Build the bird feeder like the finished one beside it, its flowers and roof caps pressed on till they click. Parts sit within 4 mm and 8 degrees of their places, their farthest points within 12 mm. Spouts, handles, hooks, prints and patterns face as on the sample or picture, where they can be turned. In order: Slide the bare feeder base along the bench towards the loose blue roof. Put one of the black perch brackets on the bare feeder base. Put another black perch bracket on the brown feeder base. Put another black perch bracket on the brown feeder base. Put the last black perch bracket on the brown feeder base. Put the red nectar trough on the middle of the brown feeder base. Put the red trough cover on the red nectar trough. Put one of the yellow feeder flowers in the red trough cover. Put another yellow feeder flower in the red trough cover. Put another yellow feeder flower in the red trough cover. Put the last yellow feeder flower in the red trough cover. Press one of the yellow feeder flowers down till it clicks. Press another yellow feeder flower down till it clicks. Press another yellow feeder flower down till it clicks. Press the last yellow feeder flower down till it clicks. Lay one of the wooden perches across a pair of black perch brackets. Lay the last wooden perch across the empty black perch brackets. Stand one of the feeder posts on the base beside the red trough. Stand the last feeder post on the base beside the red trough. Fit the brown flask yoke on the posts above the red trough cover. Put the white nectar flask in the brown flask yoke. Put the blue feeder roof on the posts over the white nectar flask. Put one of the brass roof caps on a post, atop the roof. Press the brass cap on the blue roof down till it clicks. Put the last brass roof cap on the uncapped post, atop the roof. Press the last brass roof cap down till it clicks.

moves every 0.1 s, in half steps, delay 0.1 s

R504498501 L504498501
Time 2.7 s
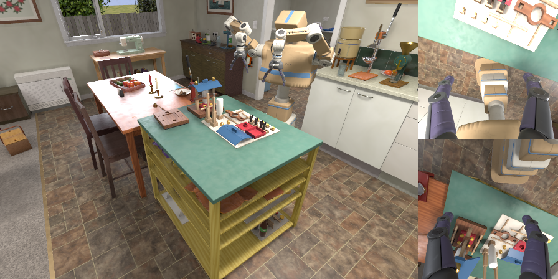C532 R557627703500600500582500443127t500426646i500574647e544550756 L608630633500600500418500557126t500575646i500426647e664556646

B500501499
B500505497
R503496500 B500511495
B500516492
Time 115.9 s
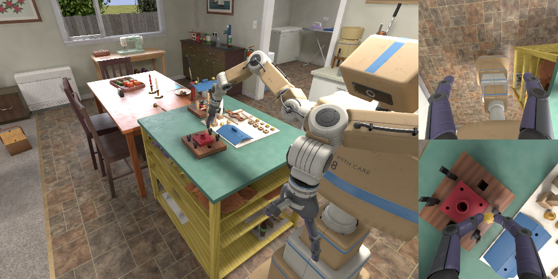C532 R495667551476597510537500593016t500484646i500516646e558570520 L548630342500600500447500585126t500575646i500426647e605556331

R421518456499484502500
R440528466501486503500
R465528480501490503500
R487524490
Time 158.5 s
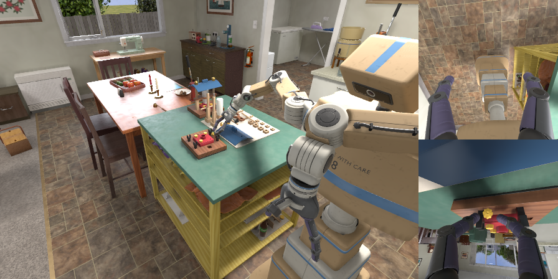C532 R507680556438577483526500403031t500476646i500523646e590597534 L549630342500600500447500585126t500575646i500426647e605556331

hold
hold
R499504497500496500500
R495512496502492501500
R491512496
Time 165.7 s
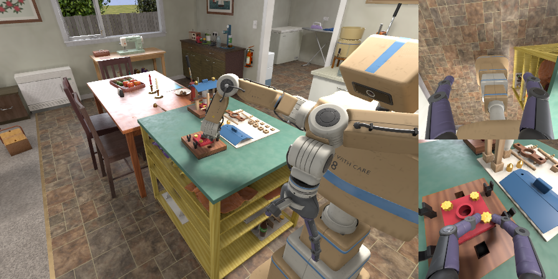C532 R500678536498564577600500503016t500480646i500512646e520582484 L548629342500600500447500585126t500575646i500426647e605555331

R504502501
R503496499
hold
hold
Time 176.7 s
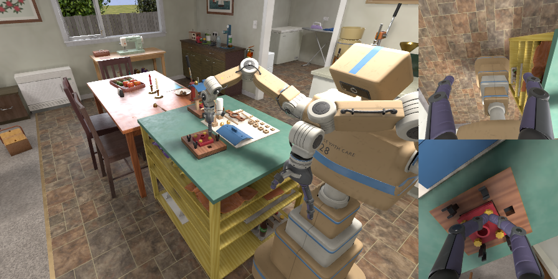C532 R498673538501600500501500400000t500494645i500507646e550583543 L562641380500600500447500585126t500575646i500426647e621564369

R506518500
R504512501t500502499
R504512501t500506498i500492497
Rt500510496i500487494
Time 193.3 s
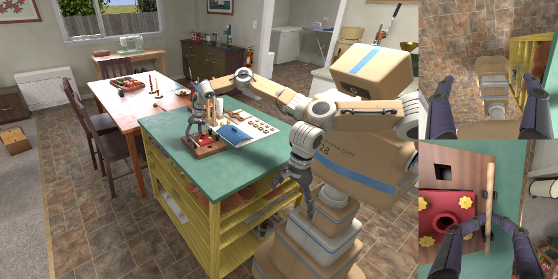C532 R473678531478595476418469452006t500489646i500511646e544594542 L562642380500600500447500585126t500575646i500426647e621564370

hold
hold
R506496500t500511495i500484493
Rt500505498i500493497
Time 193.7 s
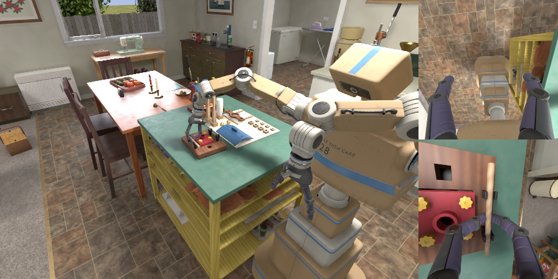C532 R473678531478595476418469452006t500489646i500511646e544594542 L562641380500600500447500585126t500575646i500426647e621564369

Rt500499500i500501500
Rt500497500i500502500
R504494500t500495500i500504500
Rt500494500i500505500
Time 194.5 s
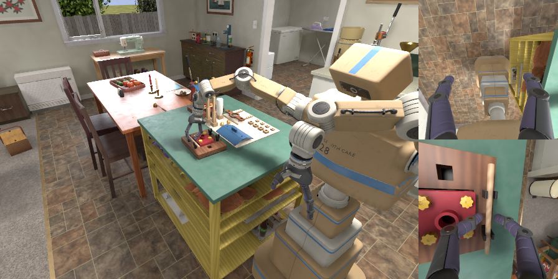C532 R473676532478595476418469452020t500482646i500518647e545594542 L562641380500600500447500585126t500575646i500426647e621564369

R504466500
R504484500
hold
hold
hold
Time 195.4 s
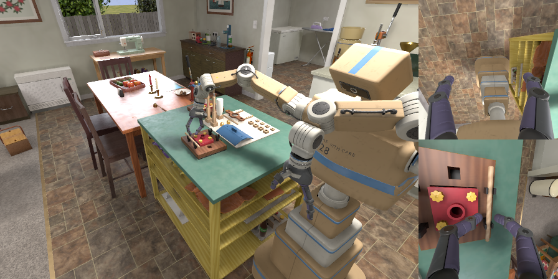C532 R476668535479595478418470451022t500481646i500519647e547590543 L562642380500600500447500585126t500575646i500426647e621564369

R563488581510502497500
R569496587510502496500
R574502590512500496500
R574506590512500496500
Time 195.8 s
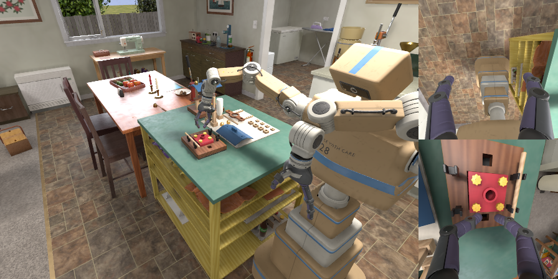C532 R488667552480597484417475450022t500480646i500519647e555590551 L562641380500600500447500585126t500575646i500426647e621564369

R575510588513502494500
R574510590513502494500
R574512590515500495500
R574514590514500497500
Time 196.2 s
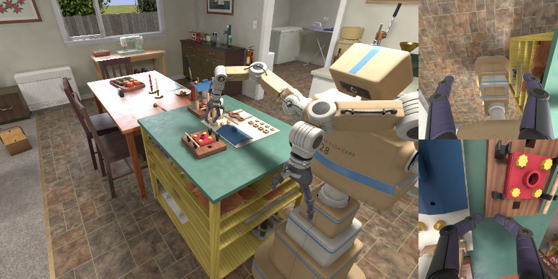C532 R503670572483598492416481449022t500480646i500519647e565592559 L562642380500600500447500585126t500575646i500426647e621564369

R571514586512500496500
R569514586512500496500
R571518588512500496500
R571520588514500497500
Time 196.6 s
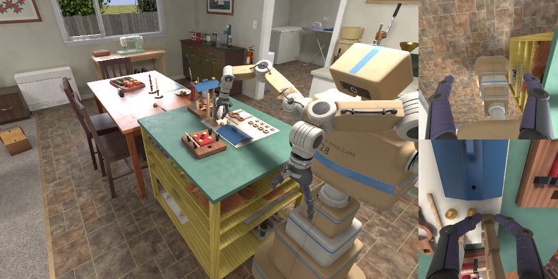C532 R517674590485599501416487447022t500480646i500519647e574591563 L562641380500600500447500585126t500575646i500426647e621564369

R569520587514500497500
R566520584512500496500
R559522573510500497500
R546520557510500497500
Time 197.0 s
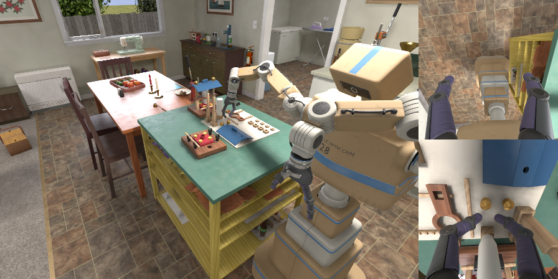C532 R531679609487599509416494446022t500480646i500519647e579592565 L562641380500600500447500585126t500575646i500426647e621564369

R531518536507500498500
R518516520504500500500
R510510508
R504504501
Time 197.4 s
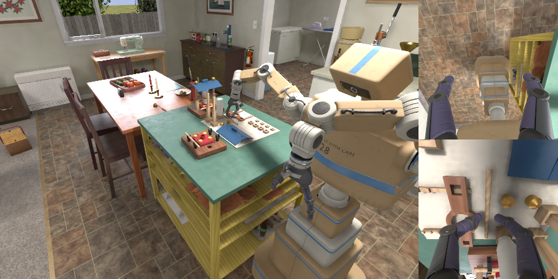C532 R536683616488599512416496446022t500480646i500519647e580595567 L562642380500600500447500585126t500575646i500426647e621564369

hold
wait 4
R503498497
R501498496
hold
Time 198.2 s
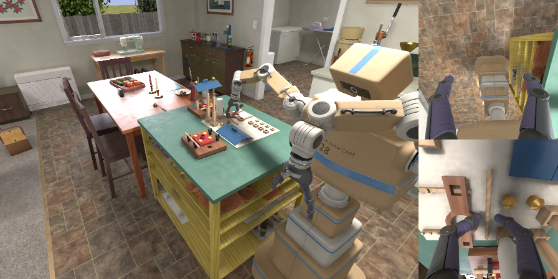C532 R536684616488598513416497446022t500480646i500519647e580596567 L562641380500600500447500585126t500575646i500426647e621564369

R503496499
hold
R503498499
R505510498
R506522496
R503524497
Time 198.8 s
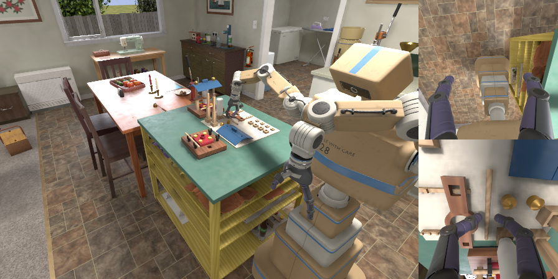C532 R536685616488598513416497446022t500480646i500519647e580596567 L562642380500600500447500585126t500575646i500426647e621564369

R503518499
R503510497
R503504497
hold
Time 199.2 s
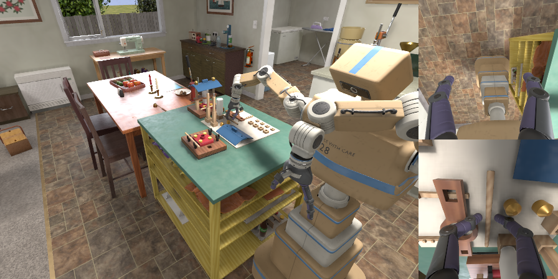C532 R536689616488598513416497446022t500481646i500519647e580599568 L562641380500600500447500585126t500575646i500426647e621564369

Rt500499501
hold
Rt500498501
Rt500503501i500495500
R501500498t500504501
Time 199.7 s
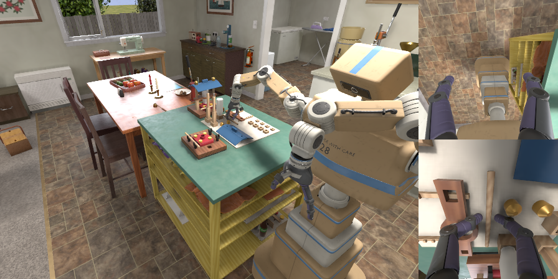C532 R536689616488598513416497446021t500481646i500519647e580599567 L562642380500600500447500585126t500575646i500426647e621564370

R501498498i500495500
R500498496499500502500t500506500i500494500
R501500496t500506500i500494500
Rt500506500i500494500
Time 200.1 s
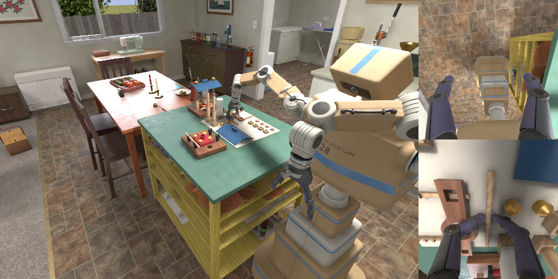C532 R536689616488598513416497446010t500486646i500512647e580599567 L562642380500600500447500585126t500575646i500426647e621564370

Ri500499500
Rt500506497i500491496
Rt500511494i500482491
Rt500515492i500476487
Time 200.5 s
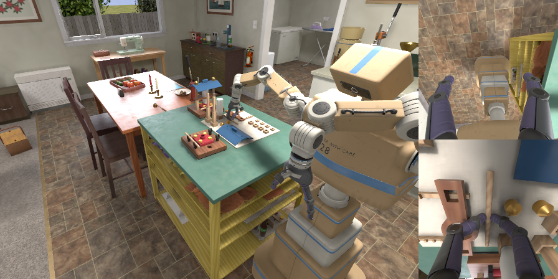C532 R537689616488598513416497446005t500489646i500511647e581599568 L562642380500600500447500585126t500575646i500426647e621564370

R501498498t500513494i500480490
R501496498t500508496i500487494
R503496497t500503499i500496499
R503498497i500496498
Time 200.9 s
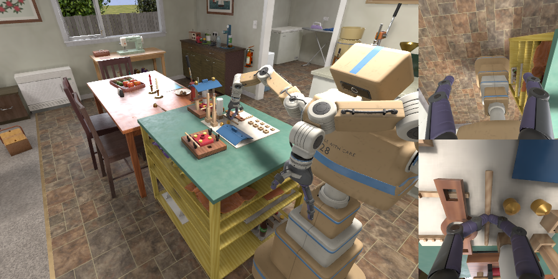C532 R536689616488598513416496446000t500494644i500506645e580598567 L562642380500600500447500585126t500575646i500426647e621564370

R503494499
R503490499
R503488497
R503486497t500503499i500495498
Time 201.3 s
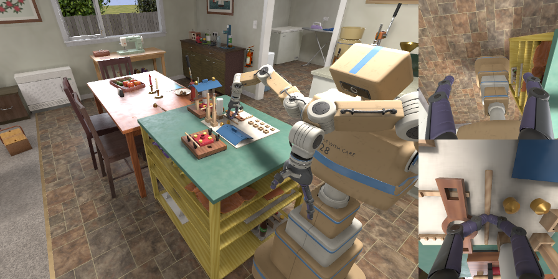C532 R536688616488598513416497446000t500493644i500505644e581598567 L562641380500600500447500585126t500575646i500426647e621564370

Ri500494498
Rt500501501i500500502
Rt500502501
Rt500503501i500498502
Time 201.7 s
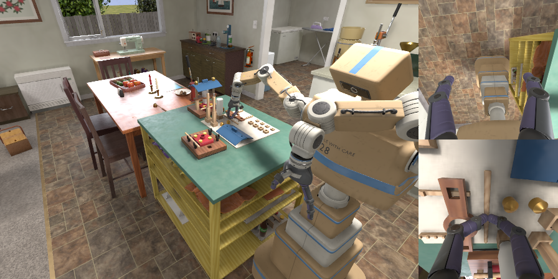C532 R536687616488598513416496446000t500492646i500506646e581597567 L562641380500600500447500585126t500575646i500426647e621564369

Rt500503499i500495498
Rt500508496i500487494
R503496499497500497500t500506497i500491495
R504496500495500491500t500498499i500501499
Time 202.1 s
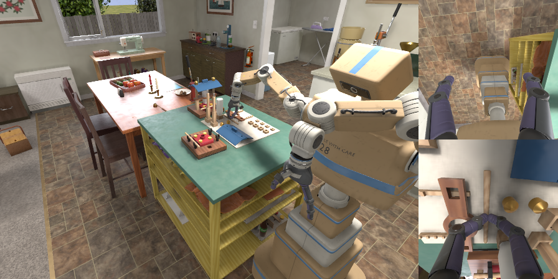C532 R536686616488598512416497446000t500493646i500505646e581597567 L562641380500600500447500585126t500575646i500426647e621564369

R502496501493498486500t500490500i500510500
R503496499491500486500t500489500i500512500
R503496499491500486500i500510501
R504496500492500488500
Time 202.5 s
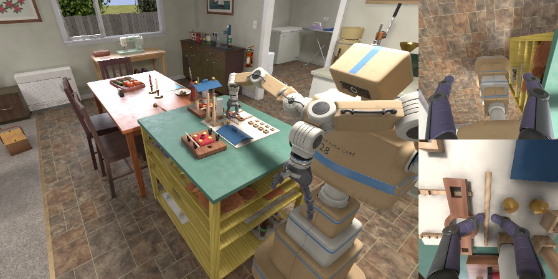C532 R536686616497600506416501446014t500483646i500514646e571601564 L562642380500600500447500585126t500575646i500426647e621564369

R507498498495500491500
hold
hold
R503496497500500500500
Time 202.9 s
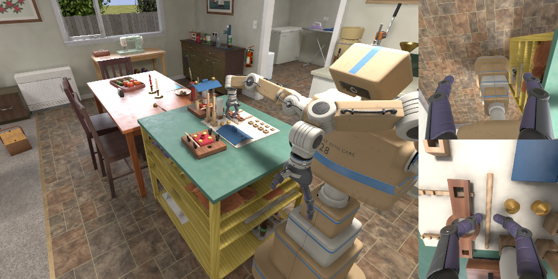C532 R537686616503600503416504446019t500482646i500517647e563606561 L562641380500600500447500585126t500575646i500426647e621564369

hold
R505498498
hold
hold
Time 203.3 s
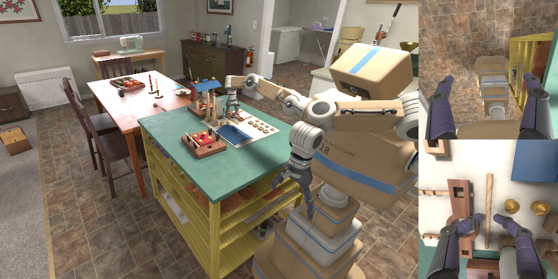C532 R537686616503600503416504446019t500482646i500517647e563606561 L562641380500600500447500585126t500575646i500426647e621564369

hold
R503500497
R504504495
R504506495
R503508497
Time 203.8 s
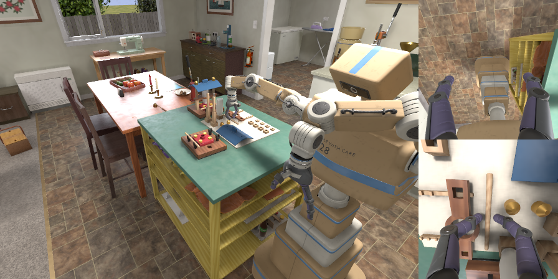C532 R537687616503600503416504446019t500482646i500517647e563607561 L562641380500600500447500585126t500575646i500426647e621564369

R505506498
R505504498
R505504498
hold
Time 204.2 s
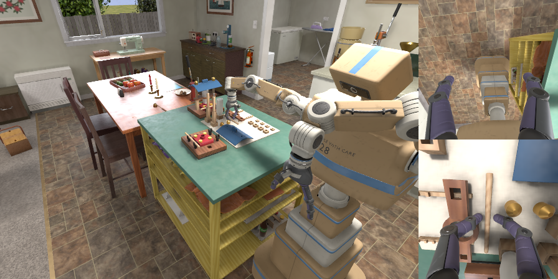C532 R537689616503600503416504446019t500482646i500517647e563608561 L562641380500600500447500585126t500575646i500426647e621564369

R505500498
R505498498i500501500
hold
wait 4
R505498498499500502500t500505500i500496500
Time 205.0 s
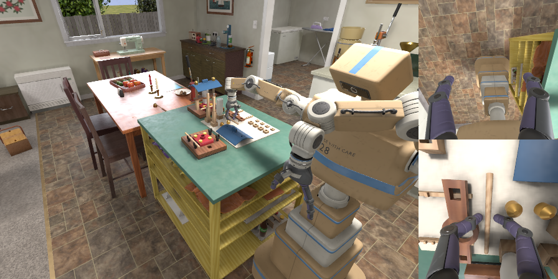C532 R537689616503600503416504446020t500482646i500517646e563609561 L562641380500600500447500585126t500575646i500426647e621564369

R505498498498500506500
Rt500505500i500496500
Rt500505500i500496500
Rt500504500i500496500
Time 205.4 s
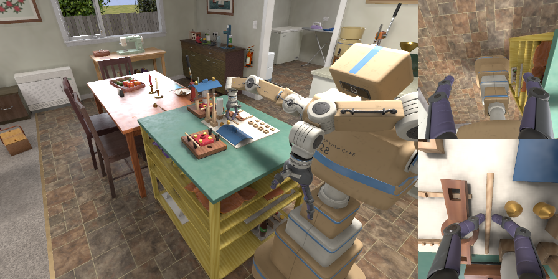C532 R537690616501600502416501446011t500487646i500514646e564609562 L562641380500600500447500585126t500575646i500426647e621564369

Rt500505500i500496500
R504498495t500502499i500497499
Rt500504497i500492496
Rt500504497
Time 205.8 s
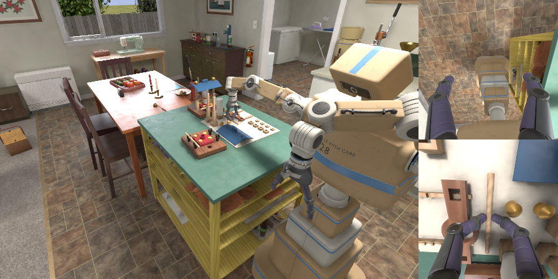C532 R537690616501600502416502446007t500489646i500512647e564609562 L562641380500600500447500585126t500575646i500426647e621564369

R504498500t500506498i500492497
R504496500500500500500
hold
hold
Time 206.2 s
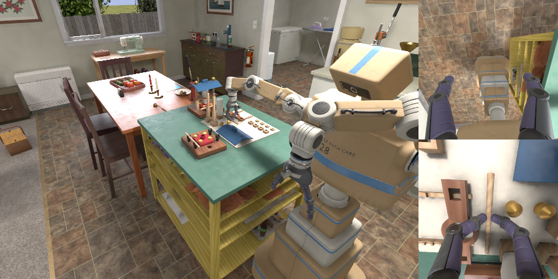C532 R537690616501600502416502446006t500490646i500512646e564609562 L562641380500600500447500585126t500575646i500426647e621564369

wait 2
R504498495
hold
R506498496
hold
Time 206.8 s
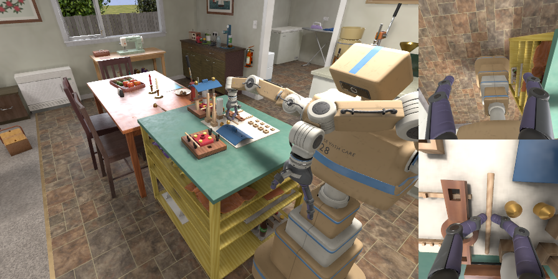C532 R537690616501600502416502446006t500490646i500512646e564609562 L562641380500600500447500585126t500575646i500426647e621564369

hold
hold
R503496497
R503494497
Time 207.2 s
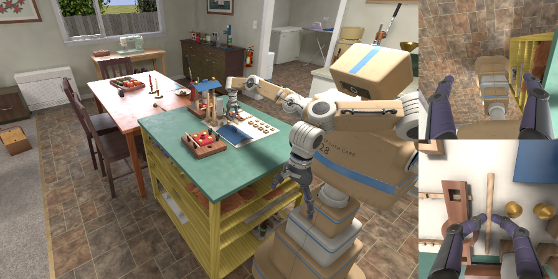C532 R537690616501600502416502446006t500490646i500512646e564609562 L562642380500600500447500585126t500575646i500426647e621564369

R505492498
R505488498
R505488498
R503490497
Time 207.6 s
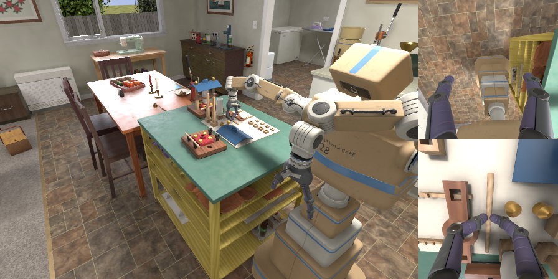C532 R537689616501600502416502446000t500492645i500509645e564608562 L562641380500600500447500585126t500575646i500426647e621564369

Rt500502499i500496499
hold
Rt500502501i500500502
Ri500499502
